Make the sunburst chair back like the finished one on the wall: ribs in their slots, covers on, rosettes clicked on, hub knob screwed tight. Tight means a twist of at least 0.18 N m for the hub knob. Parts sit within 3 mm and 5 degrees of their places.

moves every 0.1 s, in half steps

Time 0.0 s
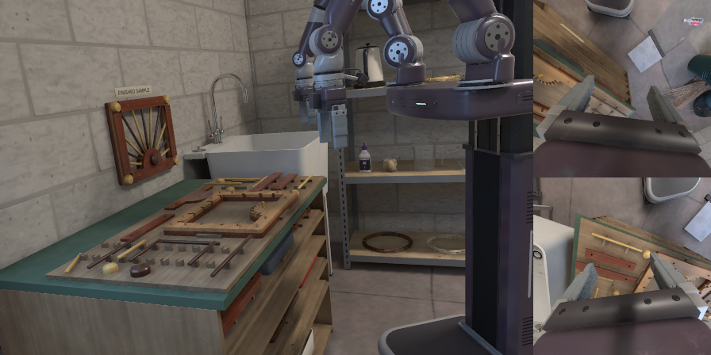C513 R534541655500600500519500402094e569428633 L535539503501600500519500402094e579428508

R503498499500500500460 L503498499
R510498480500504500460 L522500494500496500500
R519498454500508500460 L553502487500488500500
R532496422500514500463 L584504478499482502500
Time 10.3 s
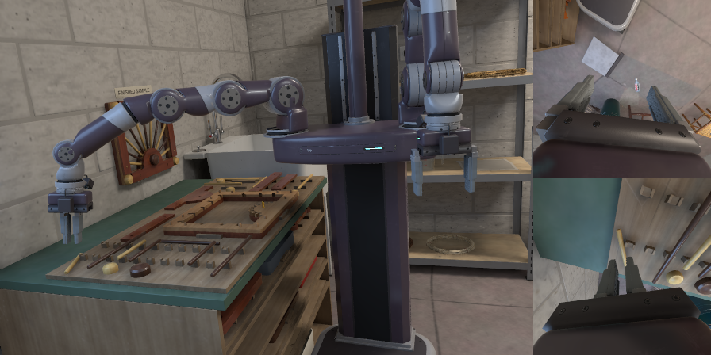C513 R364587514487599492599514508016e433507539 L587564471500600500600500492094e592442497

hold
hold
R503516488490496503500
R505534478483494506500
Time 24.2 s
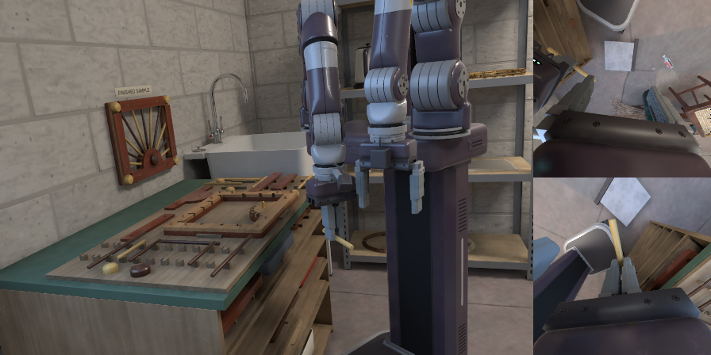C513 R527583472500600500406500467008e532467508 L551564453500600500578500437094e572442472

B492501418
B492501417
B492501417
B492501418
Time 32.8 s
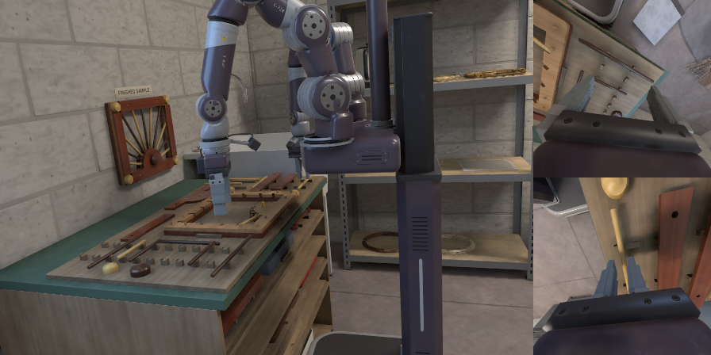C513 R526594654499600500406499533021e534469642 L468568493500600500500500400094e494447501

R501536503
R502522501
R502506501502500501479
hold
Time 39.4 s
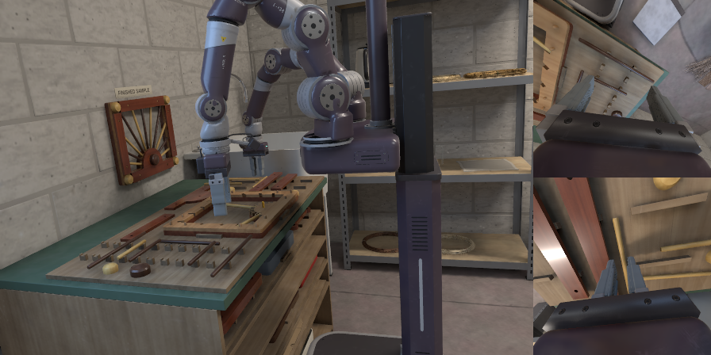C513 R481592683500600500405500531021e513483650 L468568494500600500500500400094e494446501

hold
hold
R500518500
R498536499
R498540499502502501500
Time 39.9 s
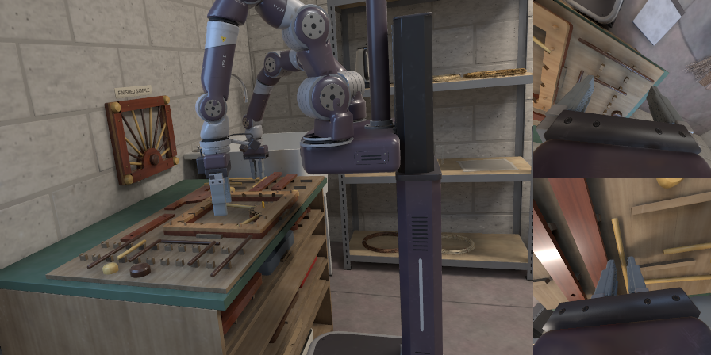C513 R481596683500600500405500531021e512486651 L468568494500600500500500400094e494447501

R501536498
R503520499
R502504501500500500479
hold
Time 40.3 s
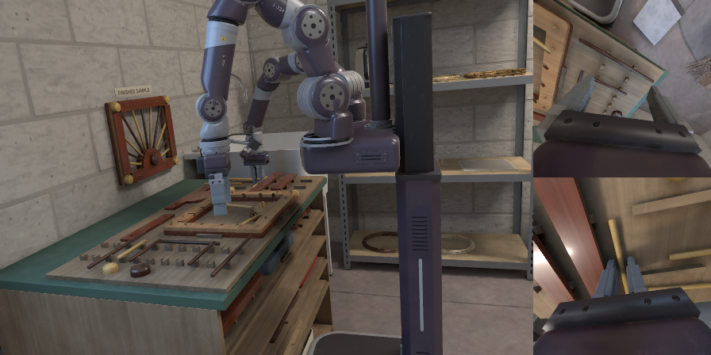C513 R481601683500600501405499532008e511490652 L468568494500600500500500400094e494446501

R501498498
hold
R501494498
R503470499
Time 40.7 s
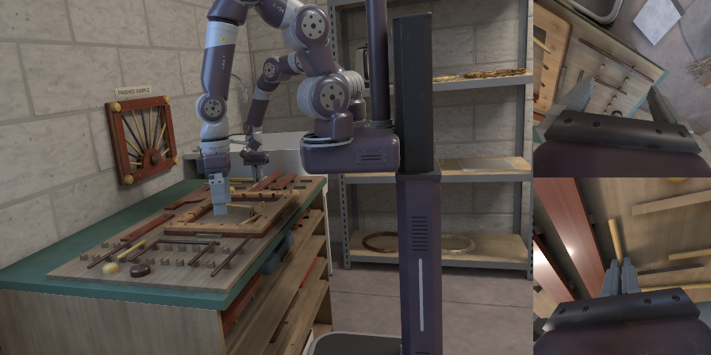C513 R481600683500600500405500532008e511490652 L468568494500600500500500400094e494447501

R502442494500498500500
R499428470500490500500
R496430440500482500500
R494456409498474499500
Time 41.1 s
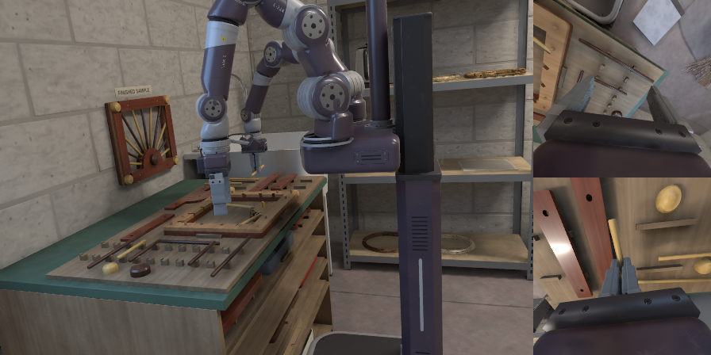C513 R480586674499600501403499522008e513477646 L468568494500600500500500400094e494446501

R493486385498466499500
R493500379498464499500
R494500377498464499500
R495500375498464499500
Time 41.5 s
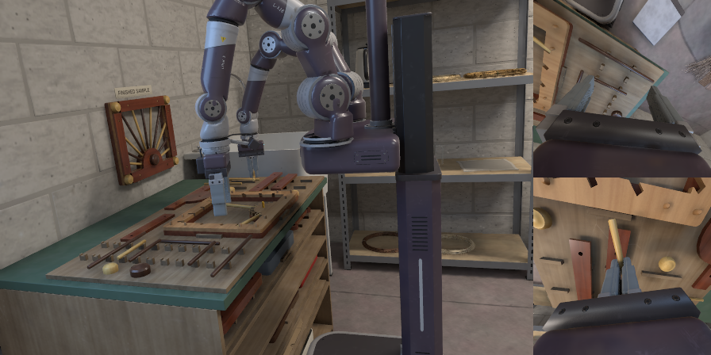C513 R478586647500600501400500496008e510470631 L468568493500600500500500400094e494447501

R494500377498462499500
R493500379498462499500
R496500384496466498500
R497500397496470498500
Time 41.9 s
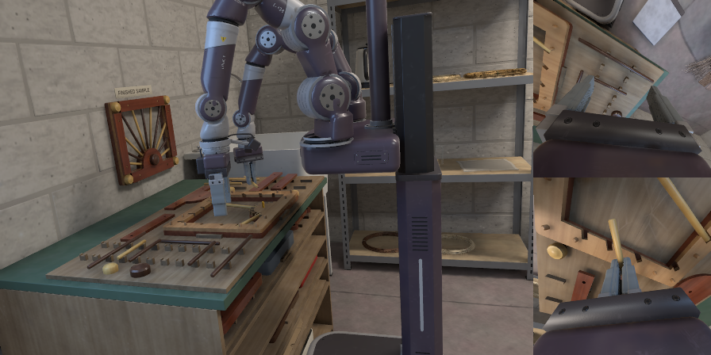C513 R477586621501600501405501470008e507467616 L468568493500600500500500400094e494447501

R496500414497474501500
R499510435497480501500
R499518454498486499500
R499520476
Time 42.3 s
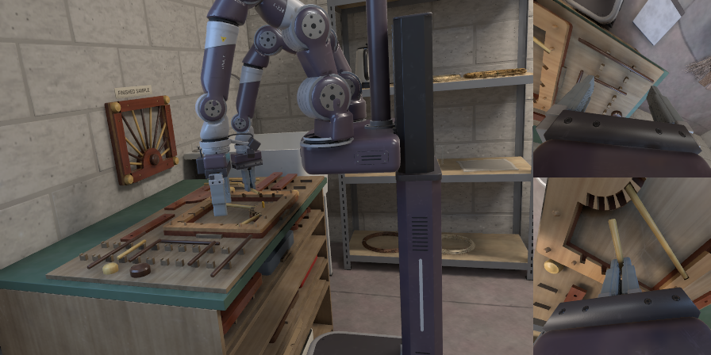C513 R476589609501600501410501457008e505468607 L468568493500600500500500400094e494447501

R500516494
R503510499
R502502501
hold
hold
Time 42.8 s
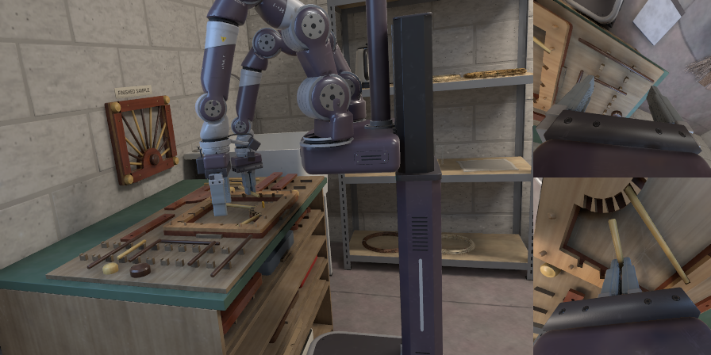C513 R476591608501600500410501457008e504470606 L468568493500600500500500400094e494447501

hold
R508506486499498502500
R516516472
R515518474499500502500
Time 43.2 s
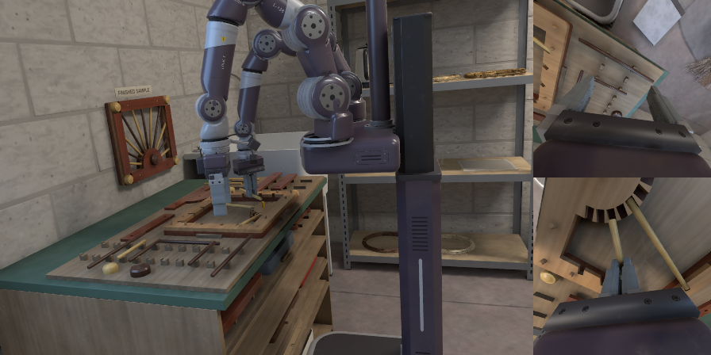C513 R478593604500600500410500456008e504471604 L468568493500600500500500400094e494447501

R511520483499500502500
R507520492499500502500
R504520500
R502512501
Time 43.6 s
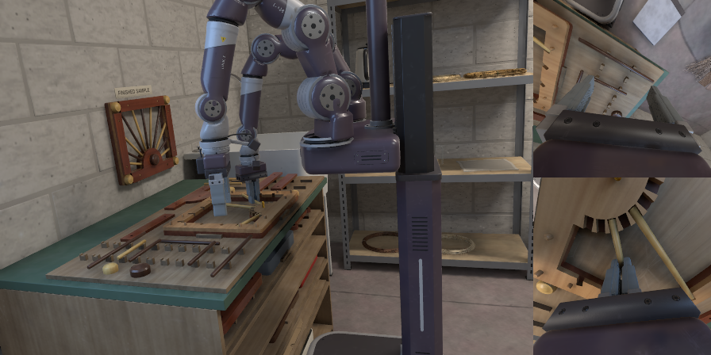C513 R479598603499600500410499457008e502474603 L468568493500600500500500400094e494447501

hold
hold
R502500501500500500510
R502494501500500500509
R502470501
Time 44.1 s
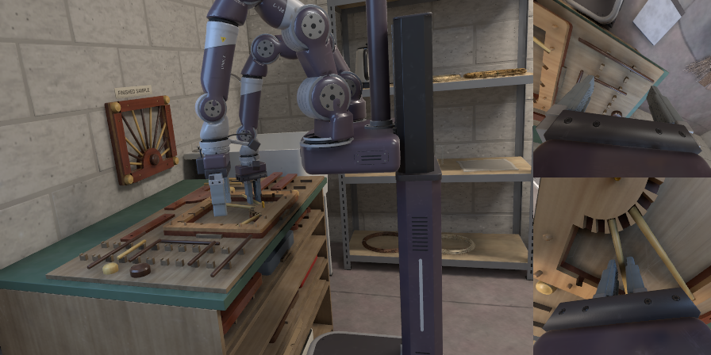C513 R479597603499600500410499457017e502474603 L468568493500600500500500400094e494447501

R500446506
R490440535502492501500
R479446567504484502504
R469468591504478502500
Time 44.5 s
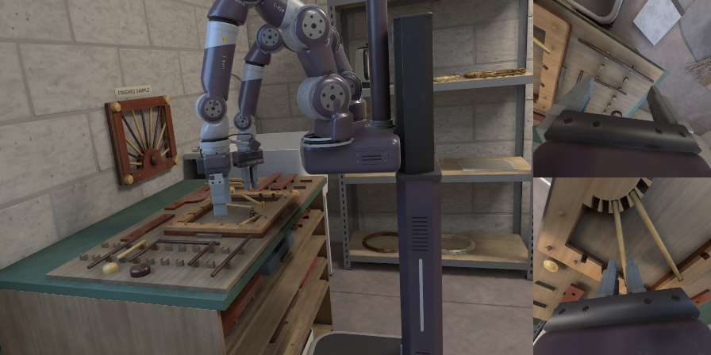C513 R476585610498600501413499451021e507466607 L468568493500600500500500400094e494447501

R463490608504474502500
R461498616504472502500
R462498614506472502500
R463498612507472505500
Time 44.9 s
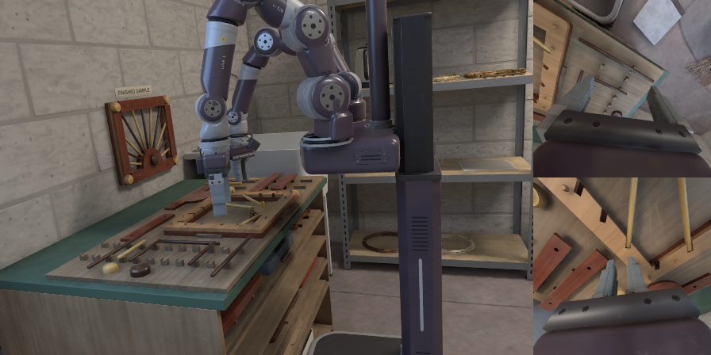C513 R467584634497600502425499434021e505469621 L468568493500600500500500400094e494447501

R460500613507472505500
R460500613505472504500
R460500613505472504500
R462498614505472504500
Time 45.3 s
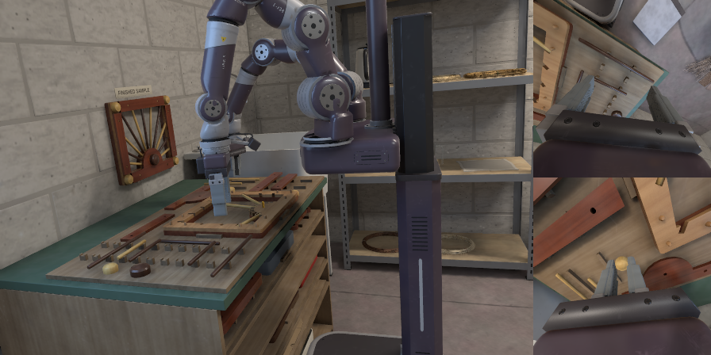C513 R458584659493600504440499420021e504476634 L468568493500600500500500400094e494446501

R463498612504472506500
R461500612504474506500
R462502610504474506500
R465512596504476506500
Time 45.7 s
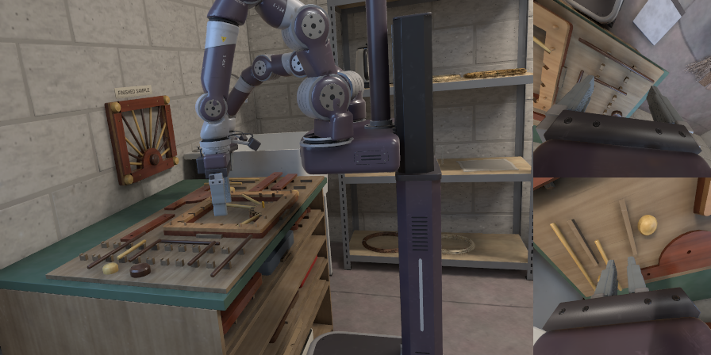C513 R449584683489599504458499409021e502489646 L468568494500600500500500400094e494446501

R473524577505480504500
R485532543
R496532516503496503500
R499518502
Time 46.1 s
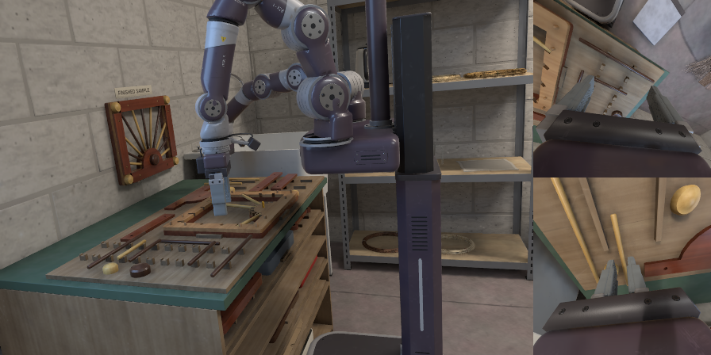C513 R445591694487599504467500406021e501504652 L468568494500600500500500400094e494446501

R500504500
R503500499
R503500499
hold
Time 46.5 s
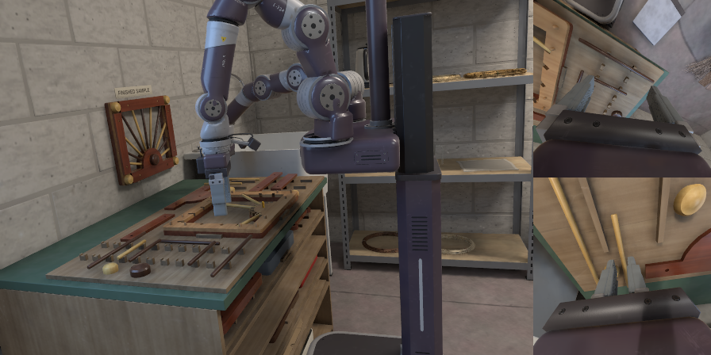C513 R445592694486599505467500406021e501504652 L468568494500600500500500400094e494446501

hold
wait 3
R502496496
hold
hold
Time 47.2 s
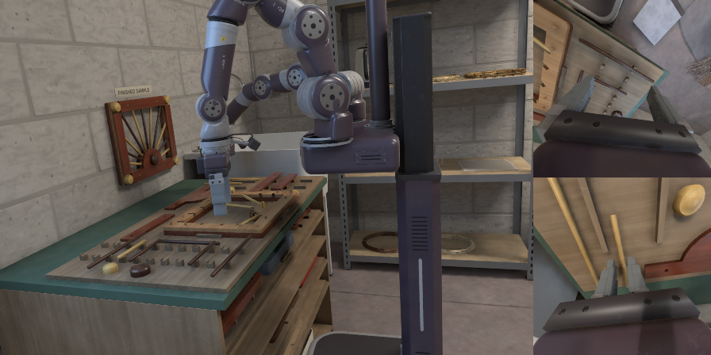C513 R445591694486599505467500406021e501504652 L468568494500600500500500400094e494446501

hold
R497518501500502500500
R496536500
R496542500
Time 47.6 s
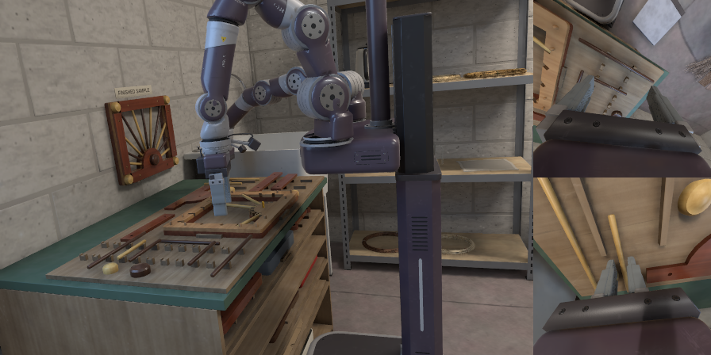C513 R444597694487599505466500406021e500509652 L468568494500600500500500400094e494446501

R496534500
R500520500
R503504499500500500479
R503498499
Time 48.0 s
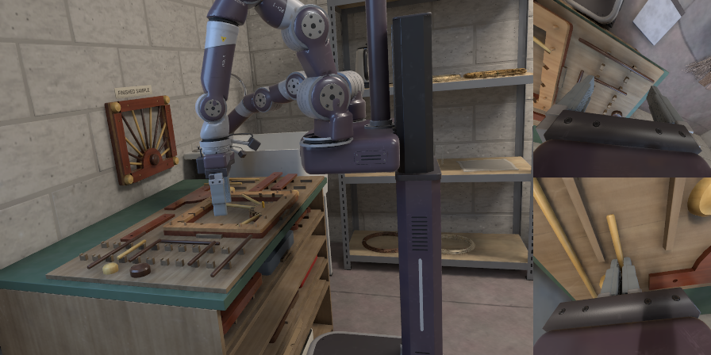C513 R444601694487599504466500406008e500515652 L468568494500600500500500400094e494446501

hold
hold
R501492498
R501466498
R502438494
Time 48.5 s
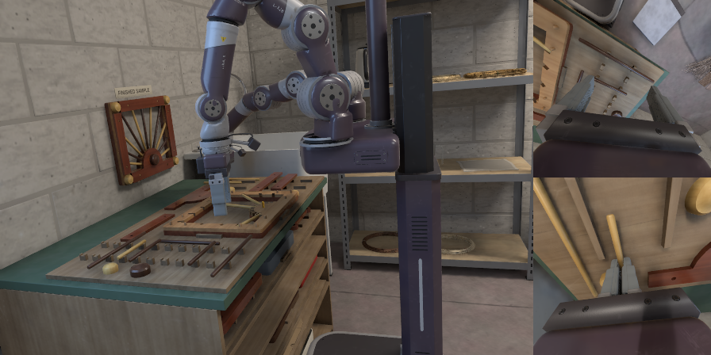C513 R444598695487599505466500406008e500512652 L468568494500600500500500400094e494446501

R505428465500494500500
R507432429500488500500
R511458399501484498500e495400453 Le500500500
R513484378499480497500
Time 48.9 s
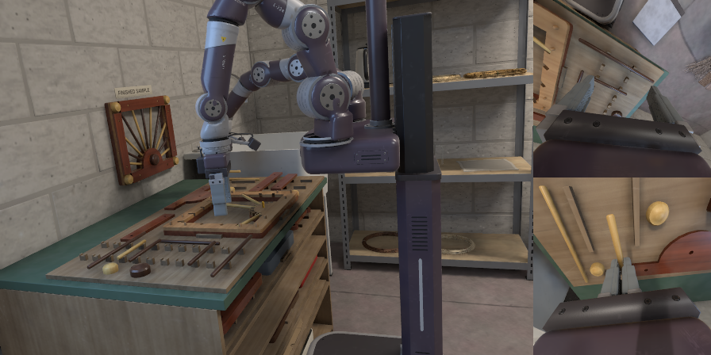C513 R445585681486599505474501404008e500490645 L468568494500600500500500400094e494446501

R513498372498478499500
R514500370498478499500
R514498370498478499500
R514498370496478498500
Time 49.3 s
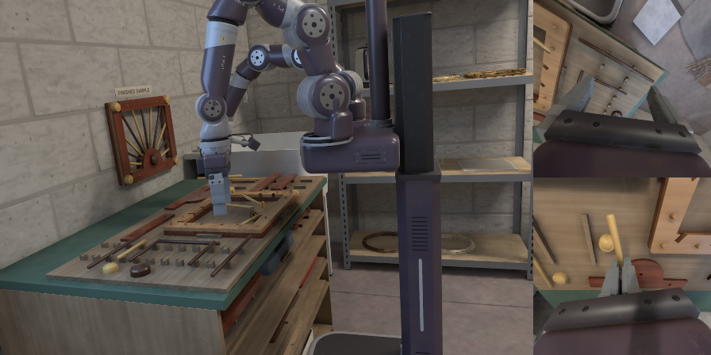C513 R448585653485599503490501401008e499478631 L468568493500600500500500400094e494447501

R514500370498478499500
R513500372498478499500
R514500370498478499500
R513500372498480499500
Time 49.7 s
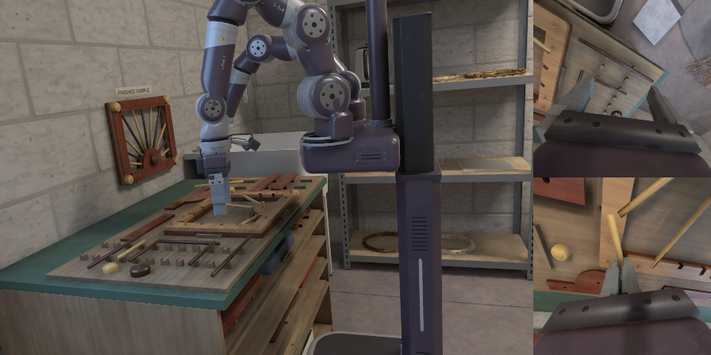C513 R451585624486599500506501400008e499472616 L468568493500600500500500400094e494447501

R512500369498478499500
R513500372498478499500
R514498370498478499500
R513498372498478499500
